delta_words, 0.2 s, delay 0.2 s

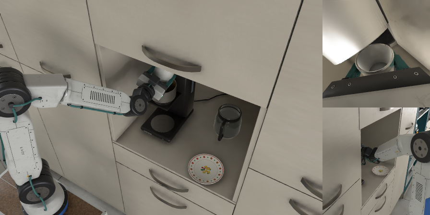R 9 843 1029, 53 -3 85, -81 -33 49, 75. Camera 1172, 0 71 70, 100 1 0

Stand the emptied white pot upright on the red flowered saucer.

R left 1 tipnear 1 tipright 2 close 10
